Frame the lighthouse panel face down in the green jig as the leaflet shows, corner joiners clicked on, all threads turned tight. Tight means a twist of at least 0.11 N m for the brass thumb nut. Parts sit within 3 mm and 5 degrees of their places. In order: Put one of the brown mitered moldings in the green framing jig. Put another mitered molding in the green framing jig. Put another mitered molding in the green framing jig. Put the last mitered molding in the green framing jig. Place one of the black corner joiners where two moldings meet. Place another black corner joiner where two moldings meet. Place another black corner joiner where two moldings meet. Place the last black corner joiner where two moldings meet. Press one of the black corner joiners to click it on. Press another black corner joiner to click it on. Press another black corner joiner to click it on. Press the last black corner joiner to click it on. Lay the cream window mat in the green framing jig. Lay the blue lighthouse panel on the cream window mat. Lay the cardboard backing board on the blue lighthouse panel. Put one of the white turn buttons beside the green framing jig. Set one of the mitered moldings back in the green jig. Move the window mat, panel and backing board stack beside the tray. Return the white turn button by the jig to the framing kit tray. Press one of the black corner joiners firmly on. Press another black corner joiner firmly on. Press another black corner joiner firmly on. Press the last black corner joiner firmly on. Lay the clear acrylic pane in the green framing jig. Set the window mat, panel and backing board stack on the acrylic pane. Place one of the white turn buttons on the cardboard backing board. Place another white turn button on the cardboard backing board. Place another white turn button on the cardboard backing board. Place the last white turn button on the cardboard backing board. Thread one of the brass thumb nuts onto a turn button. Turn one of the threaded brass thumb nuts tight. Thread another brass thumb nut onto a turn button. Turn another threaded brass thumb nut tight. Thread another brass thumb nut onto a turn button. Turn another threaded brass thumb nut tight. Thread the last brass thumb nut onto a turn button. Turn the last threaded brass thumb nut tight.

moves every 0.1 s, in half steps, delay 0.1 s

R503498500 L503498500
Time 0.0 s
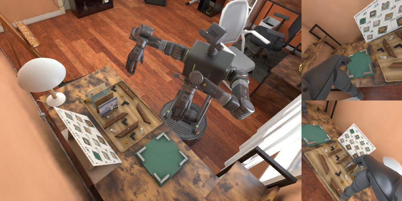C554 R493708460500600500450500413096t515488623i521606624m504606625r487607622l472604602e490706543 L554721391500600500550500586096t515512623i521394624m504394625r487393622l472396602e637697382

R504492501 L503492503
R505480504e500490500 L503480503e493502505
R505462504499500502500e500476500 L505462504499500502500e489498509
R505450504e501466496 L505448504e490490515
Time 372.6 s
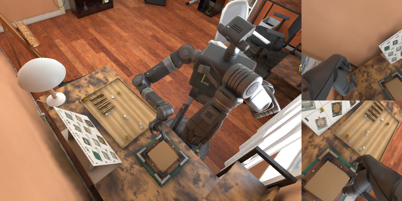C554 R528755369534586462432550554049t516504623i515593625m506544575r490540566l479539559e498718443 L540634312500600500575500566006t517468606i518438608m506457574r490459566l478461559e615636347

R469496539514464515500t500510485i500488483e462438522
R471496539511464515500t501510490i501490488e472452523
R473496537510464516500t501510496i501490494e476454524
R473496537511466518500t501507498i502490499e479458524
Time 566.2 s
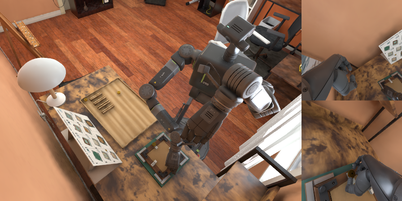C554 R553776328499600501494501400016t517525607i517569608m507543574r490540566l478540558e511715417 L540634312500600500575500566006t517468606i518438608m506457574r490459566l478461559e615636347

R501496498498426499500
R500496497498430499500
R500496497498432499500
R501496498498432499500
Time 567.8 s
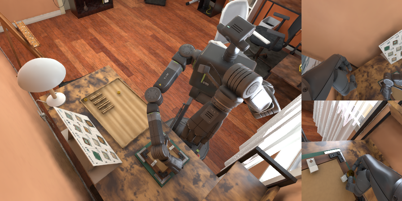C554 R553776327500600500596500472009t517529606i518563608m507543570r490541562l479540556e519710406 L541634312500600500575500566006t517468606i518438608m506457574r490459566l478461559e616636347

R499500502500576503500
R500500503500584500500t501506498i501493498m500500498r499500498l500501499
R500500503498580499500
R502500504498574499500t501507497i501492497m500500498r500500498l500501498e473490524
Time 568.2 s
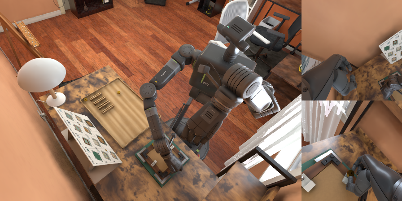C554 R553776328499600501572501431010t517529607i518563608m507544568r490541560l478540555e509707413 L541634312500600500575500566006t517468606i518438608m506457574r490459566l478461559e615636347

R505500504500572500500e487512524
R505502504501572498500t501508496i502491496m500501498r500501498
R505502504500574500500
R505502504500582500500t502510495i502490495m500500498l500501499
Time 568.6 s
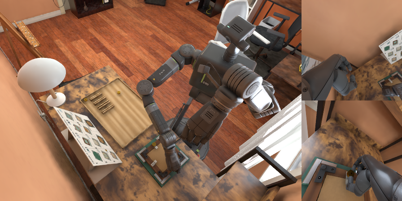C554 R553776328500600501530501405010t517529607i518563608m507545566r490542558l478541553e508710417 L540634312500600500575500566006t517468606i518438608m506457574r490459566l478461559e616636347

R505502504500596500500
R503500503500606500500i501489495m500500498r500501498l500501499
R504500501499614502500e566546464
R504502501499614502500
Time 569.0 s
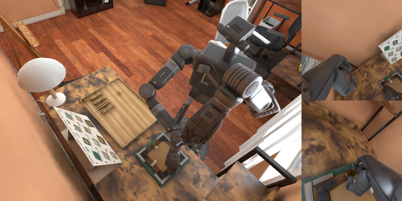C554 R553776328501600501474501404010t517529607i518563608m507544564r490543557l478542552e513717416 L541634312500600500575500566006t517468606i518438608m506457574r490459566l478461559e616636347

R504502501499614502500
R504500501502592501500t501505498i501494498e580518453
R503500500502550501500t501500500i500499500
R501498498502494501500t500499500i500501500
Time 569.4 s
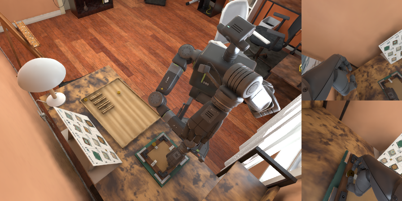C554 R553776329500600500414500449010t517529607i518564608m507545563r490543556l478542552e530723406 L541634312500600500575500566006t517468606i518438608m506457574r490459566l478461559e615636348

R501500498500438500500t501498500i500502500
R498498499499400502500t500497501i500502500e421476542
R497496500499388502500t500496500i500503500
R499496502499386502500t499496500
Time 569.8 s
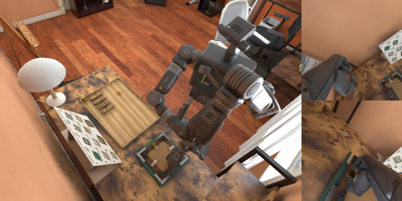C554 R553776328500600500436500423013t517527607i518566608m507545563r490543556l478542552e522722411 L541634312500600500575500566006t517468606i518438608m506457574r490459566l478461559e615636347

R502496501498388499500i499503500m500500502r500499502l500499501e438454531
R500496500498396499500t500500499m500499506e451440513
R498494499498412499500t501501500r500498506l501499503
R501494498498426499500m499500506r500499504l502497504
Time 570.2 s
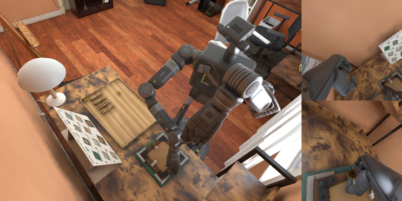C554 R553777328499600501514501401018t516524606i517569608m507544567r490542558l478541553e508710417 L541634312500600500575500566006t517468606i518438608m506457574r490459566l478461559e616636347

R501496498498430499500t500501500m499500505l501498505
R500496497498430499500m500500504r500500502l500500503
R500496497498432499500m500500503r500500502l500500503
R501496498500430500500t500501500i500498500r500499504
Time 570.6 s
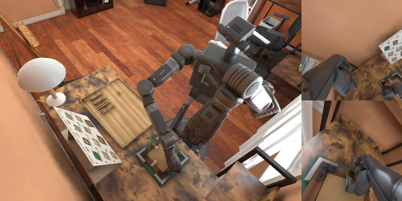C554 R553776328500600501558501419017t517525606i517569608m506544573r490541563l478539558e509707414 L541634312500600500575500566006t517468606i518438608m506457574r490459566l478461559e615636347

R503498500499422502500t501505500i501494500
R504498501499412502500
R506498502498424499500i501494500
R504498501498456499500t500499500i500499499
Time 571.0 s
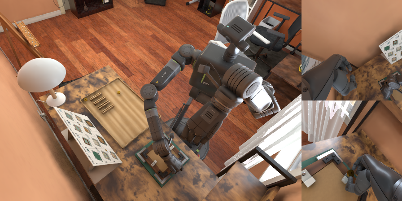C554 R553776327499600500592501461011t518528607i518565609m506544574r490540566l479539559e518710406 L541634312500600500575500566006t517468606i518438608m506457574r490459566l478461559e615636347

R503502503500484500500t499501498i500496497m500500499r500500499
Rt499502498i500497498m500500497r500500498l500501498
Rt500504499i501496499r500500497
Rm500500497r500500497l501500497
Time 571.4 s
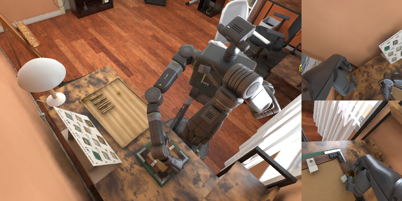C554 R554776327500600500596500473010t518528606i518563607m506544573r490540565l479539559e520710405 L541634312500600500575500566006t517468606i518438608m506457574r490459566l478461559e616636347

Rm500500497r500500497l501500498
R502500501500504500500r500501498
R502500501500532500500e470496522
R499500502500568503500
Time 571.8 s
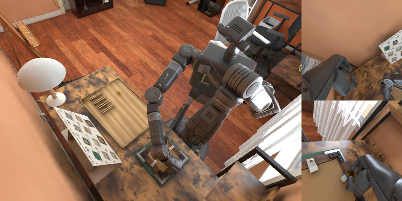C554 R553776327500600500595500470010t518529606i518563608m506544569r490541561l479540556e518710406 L541634312500600500575500566006t517468606i518438608m506457574r490459566l478461559e615636347

R499500504500586500500
R500500503498580499500
R502500504498574499500
R505500504500570500500e482500521
